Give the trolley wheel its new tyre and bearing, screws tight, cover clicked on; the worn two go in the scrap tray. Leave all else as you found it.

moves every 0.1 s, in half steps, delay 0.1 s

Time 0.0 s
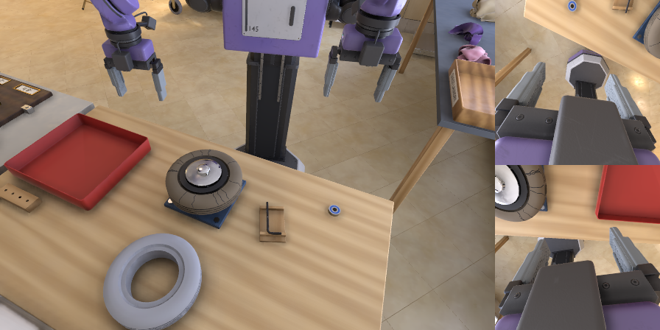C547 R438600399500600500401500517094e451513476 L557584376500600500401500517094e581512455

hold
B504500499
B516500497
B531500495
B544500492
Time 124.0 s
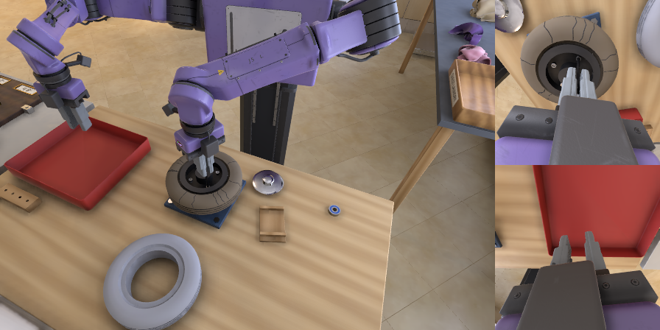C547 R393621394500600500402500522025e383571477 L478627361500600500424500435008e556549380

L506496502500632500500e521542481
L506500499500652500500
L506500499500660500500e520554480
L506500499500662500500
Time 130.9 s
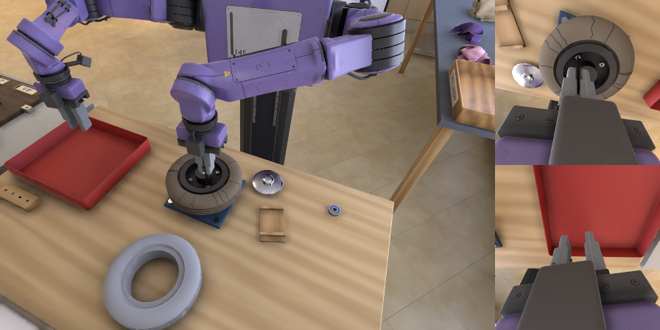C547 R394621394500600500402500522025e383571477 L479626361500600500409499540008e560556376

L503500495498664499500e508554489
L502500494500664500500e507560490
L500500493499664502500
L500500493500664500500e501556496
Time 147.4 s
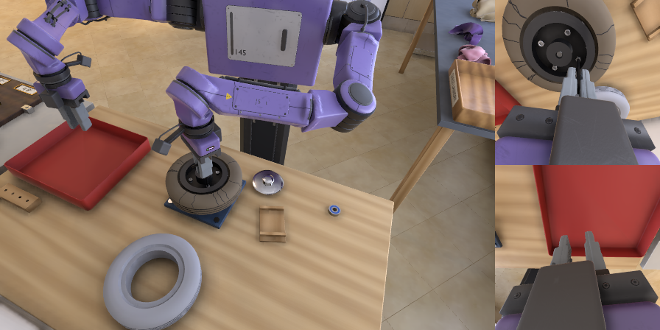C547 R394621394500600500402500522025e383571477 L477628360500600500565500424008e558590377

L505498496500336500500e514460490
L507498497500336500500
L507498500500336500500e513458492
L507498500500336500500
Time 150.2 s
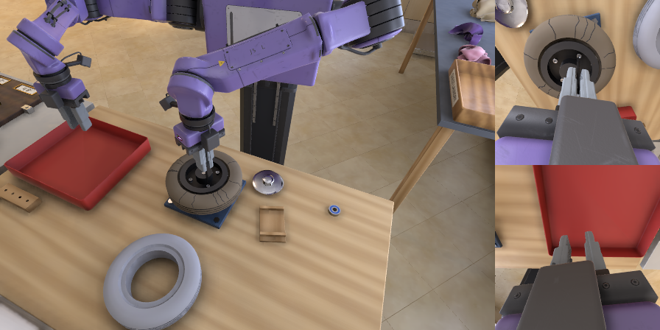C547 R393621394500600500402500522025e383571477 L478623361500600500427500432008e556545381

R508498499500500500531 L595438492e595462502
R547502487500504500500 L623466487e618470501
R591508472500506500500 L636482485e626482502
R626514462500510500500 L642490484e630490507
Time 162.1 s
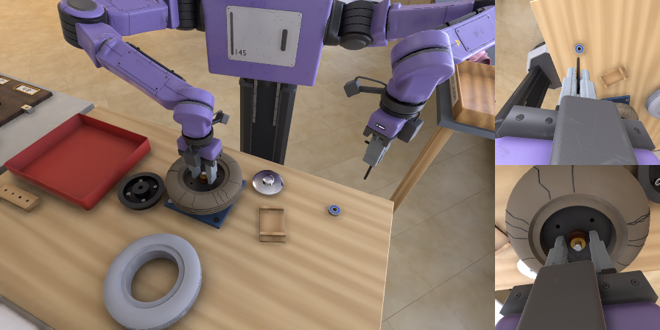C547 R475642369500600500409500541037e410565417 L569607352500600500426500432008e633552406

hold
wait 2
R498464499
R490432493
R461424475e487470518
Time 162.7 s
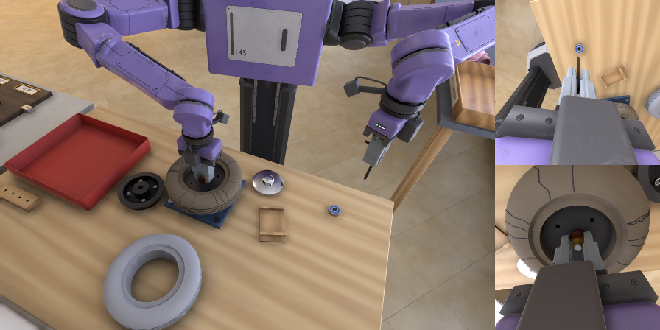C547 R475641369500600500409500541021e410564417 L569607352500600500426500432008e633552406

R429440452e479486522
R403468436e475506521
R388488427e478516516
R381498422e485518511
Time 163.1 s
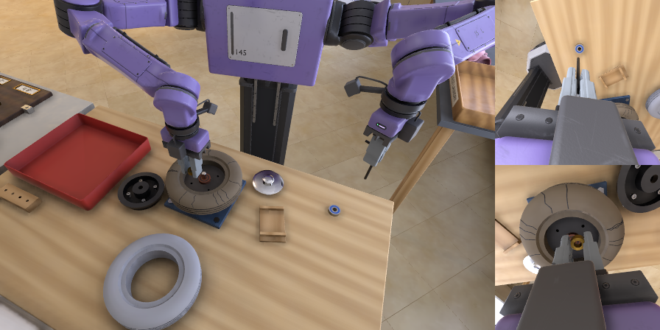C547 R467631363500600500409500541021e407561420 L569607352500600500426500432008e633552406

R379502421e491518506
R378504420e496524499
R378506420
R379516421
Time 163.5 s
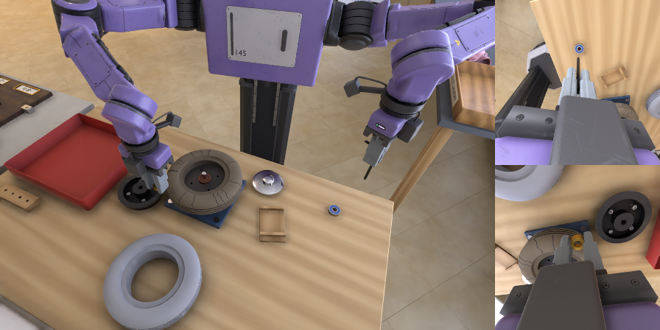C547 R448631350500600500409500541021e405564421 L569607352500600500426500432008e633553406

R388532427
R414566445
R446600466e517556480
R473628483e518566481
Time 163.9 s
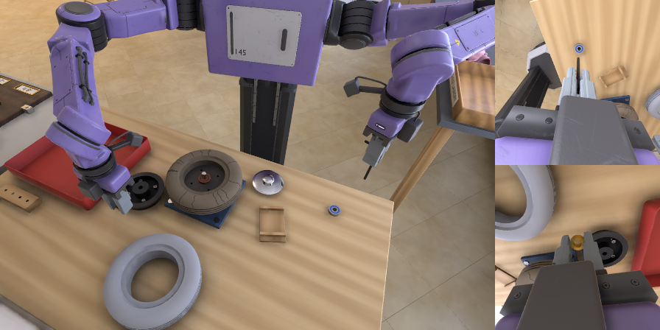C547 R431636339501600501409500542021e407568418 L568607352500600500426500432008e633552406

R489636492e520570482
R497612498e517558487
R500580500
R502546501
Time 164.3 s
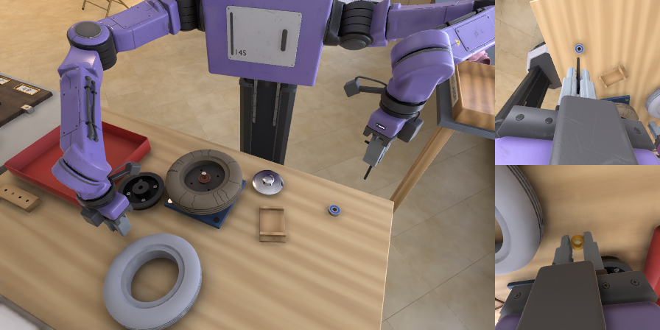C547 R427655336500600501409500542021e410578415 L569607352500600500426500432008e633553406

hold
hold
hold
hold
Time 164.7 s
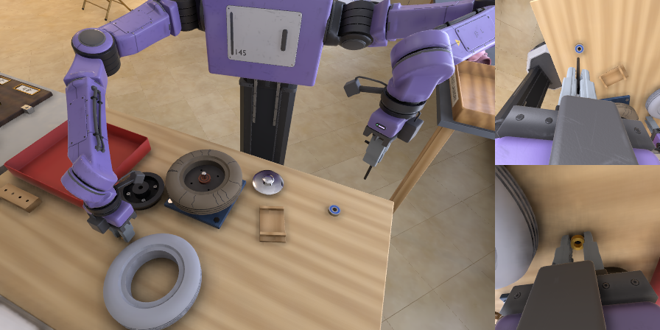C547 R427661336500600500409500541021e411581415 L569607352500600500426500432008e633552406

R502502501501500498515
hold
hold
hold
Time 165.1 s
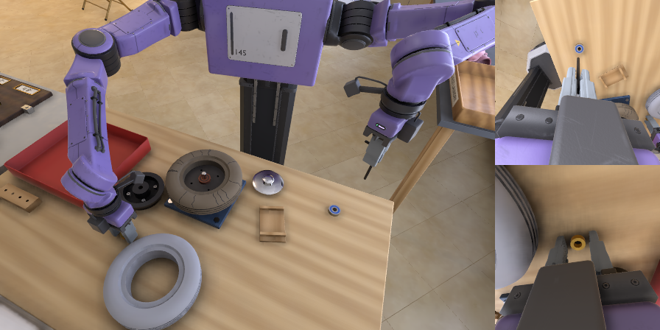C547 R427661337500600500409500541036e411581415 L569607352500600500426500432008e633553406

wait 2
R500488500
R500468500
R500428500
R500392500
R500366500e485440511
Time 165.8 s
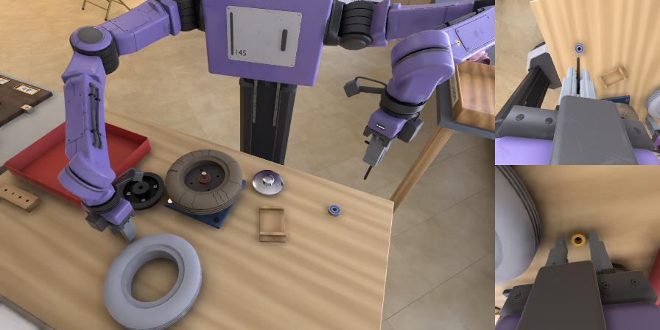C547 R427657336501600500409500542036e410579416 L569607352500600500426500432008e633553406

R507358505500500500510e486436512
R532378521e483442520
R563408543e481448523
R592448564502498501500e481462523
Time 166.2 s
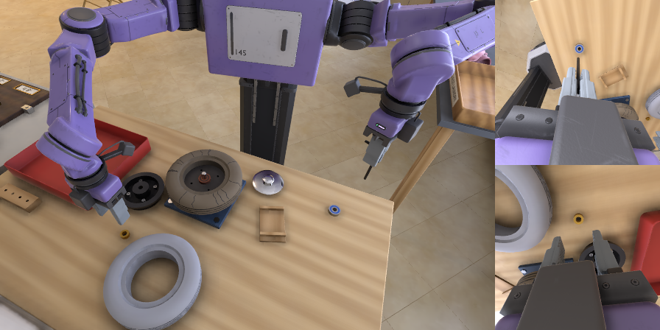C547 R428636337501600500409501542046e408569418 L569607352500600500426500432008e633553406

R610480576e484476518
R621502582e492482511
R626512585e499482504
R628514586e508484496
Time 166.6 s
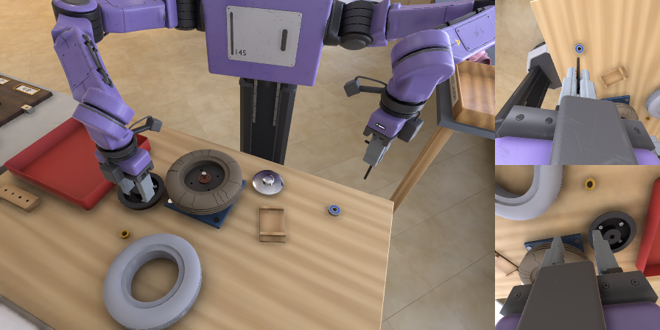C547 R444630347500600500409500541046e405564421 L569607352500600500426500432008e633552406

R629514588e511488491
R629516588
R621514585
R589512561
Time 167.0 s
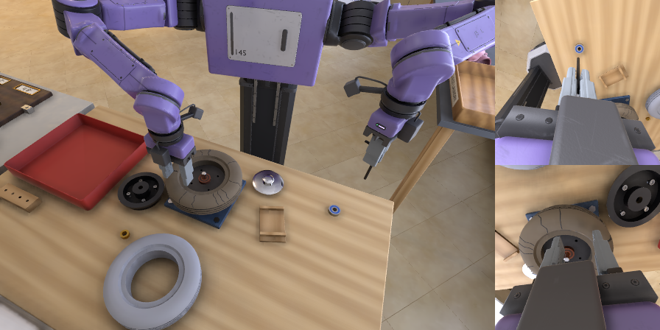C547 R464632361500600500409500541046e406561420 L569607352500600500426500432008e633552406

hold
R521504515
hold
hold
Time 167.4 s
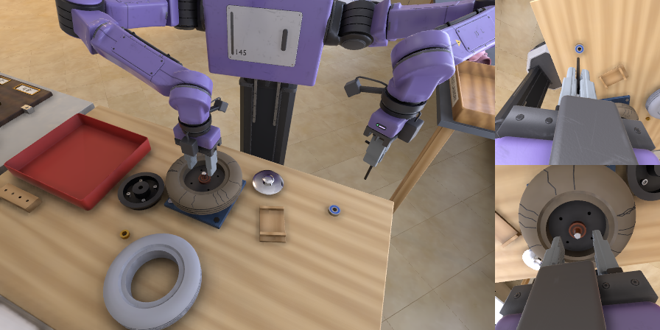C547 R475633368500600500409500541046e409560418 L569607352500600500426500432008e633552406

hold
R502532501e498524496
R500562500
R499572502
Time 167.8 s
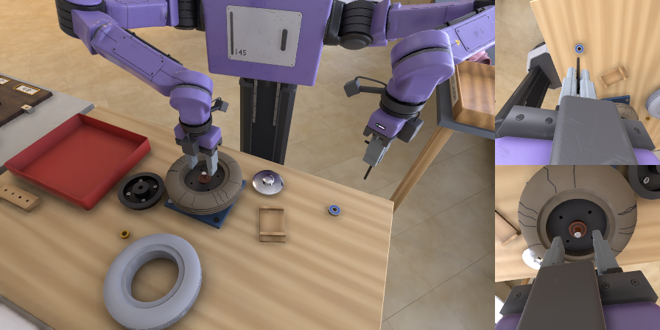C547 R475634369500600500409500541046e409560418 L569607352500600500426500432008e633552406

R499558502
R500534500
hold
hold
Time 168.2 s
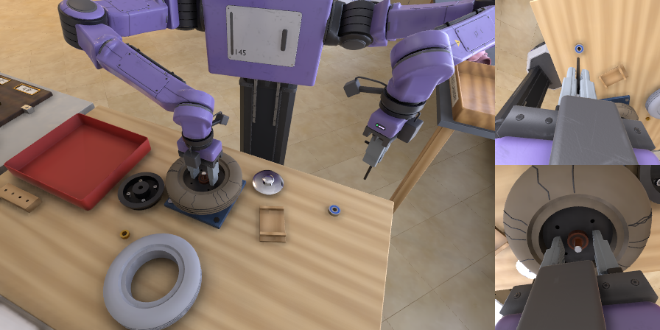C547 R475644369500600501409500541046e410565416 L568607352500600500426500432008e633552406

hold
hold
R499500502500502500460
R499500502500502500460
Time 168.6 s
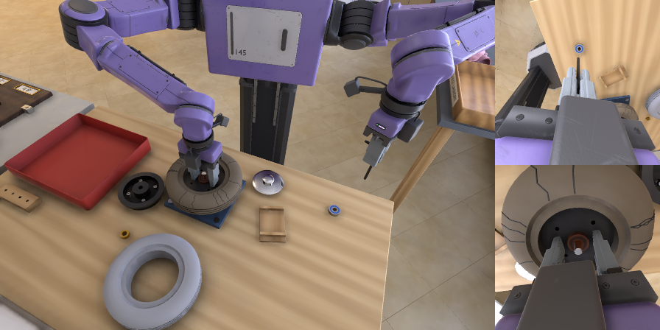C547 R475644369500600500409500541046e410566416 L569607352500600500426500432008e633552406

R500500500500500500468
hold
hold
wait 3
R500494500500454500500e496510502
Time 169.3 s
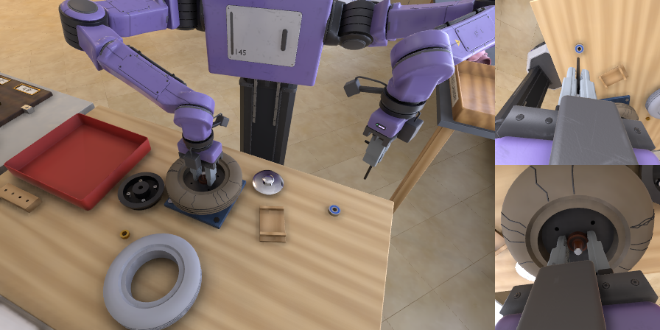C547 R475644369500600500409500541031e410565416 L569607352500600500426500432008e633552406

R502490501500406500500e492520504
R502488501500368500500e488532506
R500486500498352499500e492530504
R499488502498346499500e491530506
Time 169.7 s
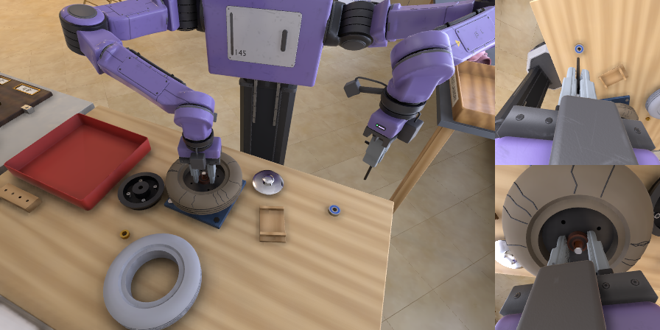C547 R475644369500600501400500495031e409568417 L568607352500600500426500432008e633553406

R499488502498344499500e491532506
R499488502500344500500e494532505
R500490500500344500500e494530505
R500490500500344500500e498534503
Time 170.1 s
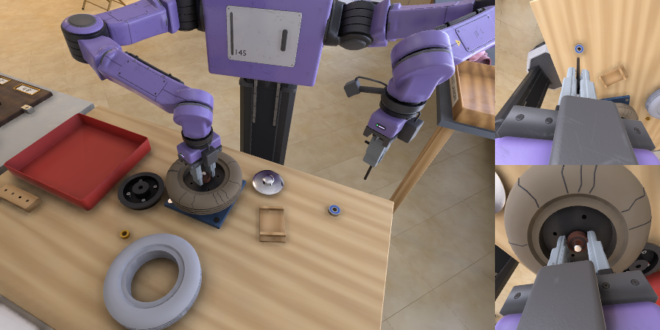C547 R475643369500600500437501422031e408574417 L569607352500600500426500432008e633552406

R500490500498344499500e497532505
R500490500498344499500e500532503
R500492500498344499500e500528503
R500492500500344500500e499532504
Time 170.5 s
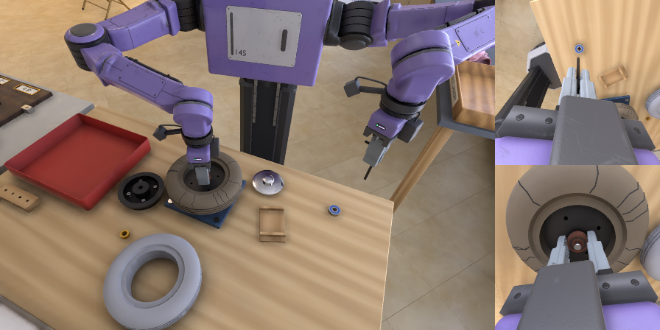C547 R475642369500600501517500401031e407579418 L569607352500600500426500432008e633553406

R500492500500352500500e499528504
R500494500500390500500e500522503
hold
hold
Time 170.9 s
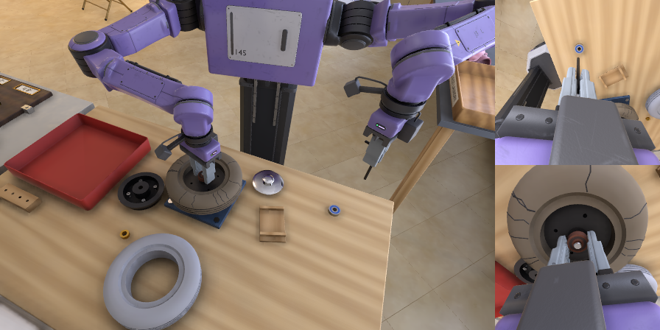C547 R475641369500600501578500438031e408583419 L569607352500600500426500432008e633552406

hold
hold
hold
R499492502500546500500
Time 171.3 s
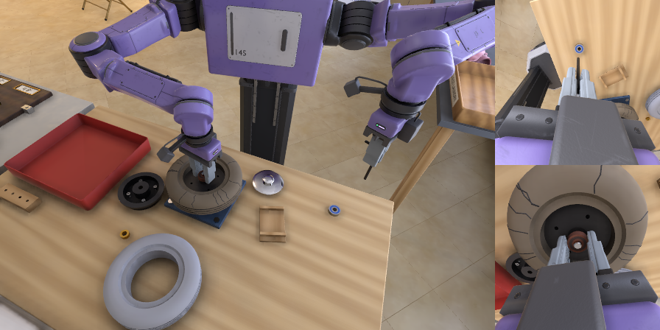C547 R475641369500600501582500443031e408584419 L569607352500600500426500432008e633553406

R499490502500594500500e496472499
R500488500499632502500e497464498
R500488500499648502500e501464496
R500488500499652502500e501456496
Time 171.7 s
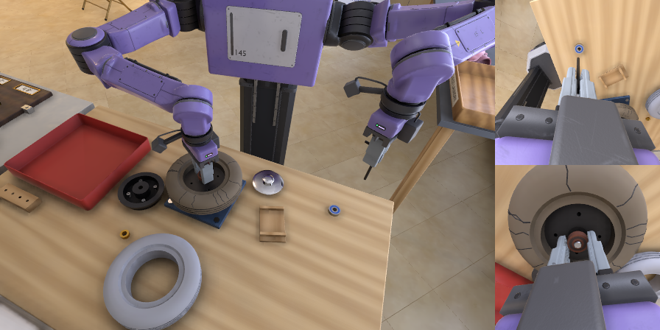C547 R475641369500600501547500412031e407581418 L569607352500600500426500432008e633553406

R502488501500654500500e500458497
R502488501500656500500e501456498
R502488501500656500500e501460498
R502488501500656500500e504454498
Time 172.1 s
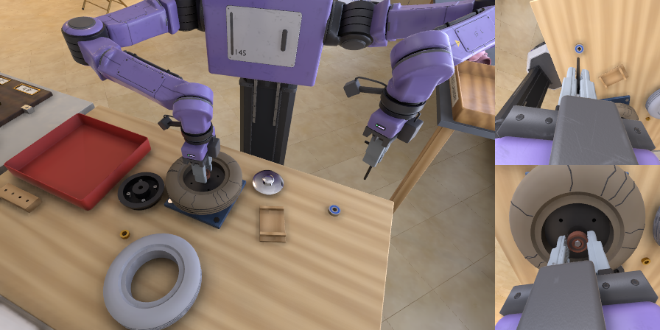C547 R475640369500600500466500406031e407575418 L568607352500600500426500432008e633553406

R502488501500656500500e508456496
R499488502500656500500e506456499
R500488500500656500500e508454499
R500490500500656500500e507454500
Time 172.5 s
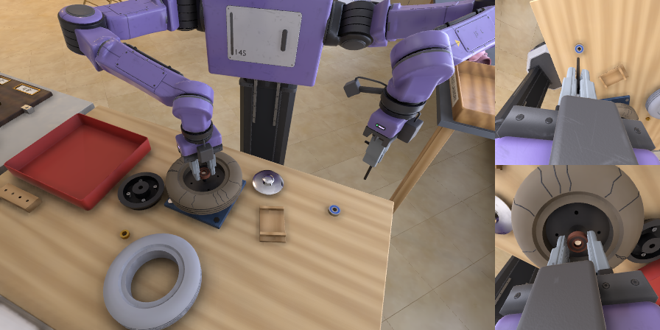C547 R475638369500600500407500463031e408569417 L569607352500600500426500432008e633553406

R500490500500650500500e510454500
R500492500500610500500e507468500
R500496500500564500500e504480501
hold
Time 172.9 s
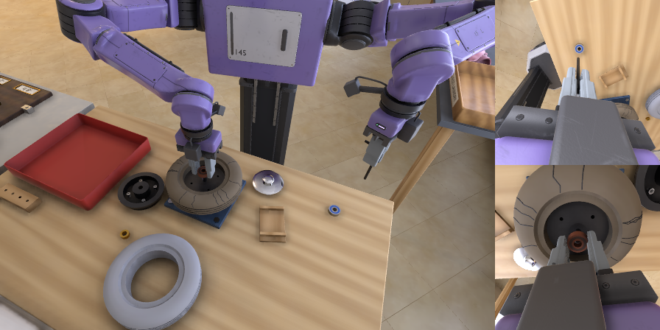C547 R475637369500600500406500535031e410562417 L569607352500600500426500432008e633552406

hold
hold
hold
R502494501
R498484503
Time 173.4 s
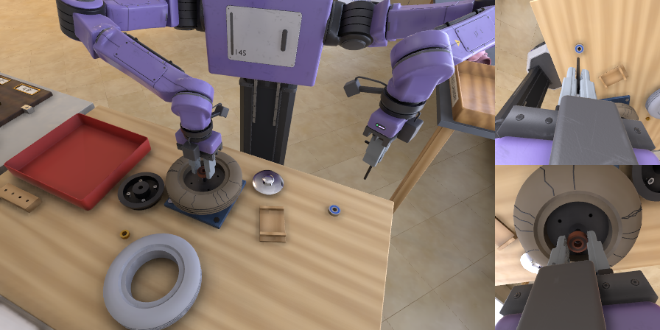C547 R475637369500600500409500541031e410561417 L569607352500600500426500432008e633553406

R481464513
R458450524
R427456544e441484566
R401474559e422502589
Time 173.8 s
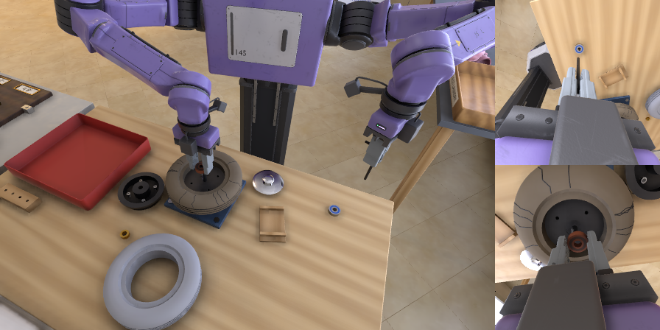C547 R473633370500600500409500541031e408558420 L569607352500600500426500432008e633553406

R383490571e412518609
R375498575
R372502578
R372504578
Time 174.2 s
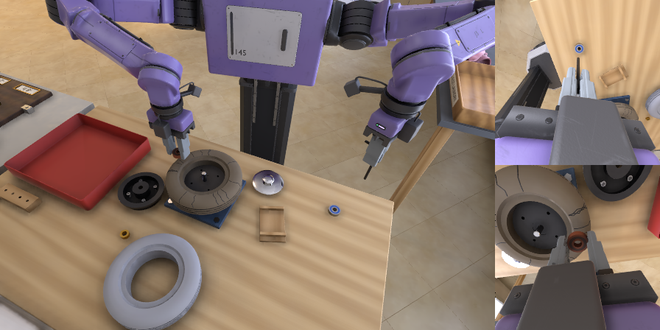C547 R456630380500600499409501541031e395559435 L568607352500600500426500432008e633552406

R372504578
R371504577
R371504577
R372506578
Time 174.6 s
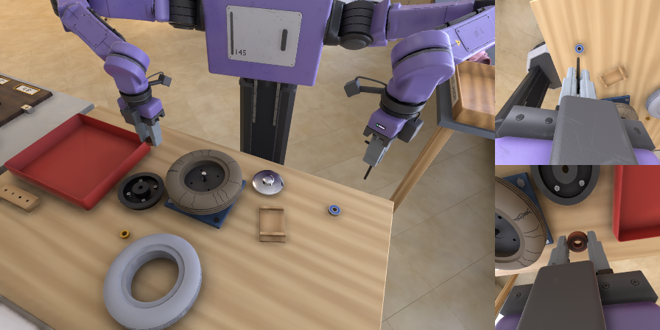C547 R436630391500600499409501541031e385564458 L569607352500600500426500432008e633552406

R374514577
R380528574
R406564558
R438600539
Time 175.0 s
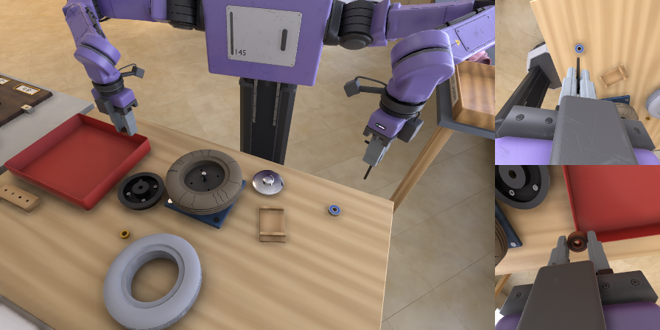C547 R416632403501600499409501541031e383574481 L569607352500600500426500432008e633552406

R466628523
R483636510
R494612505
R498580503
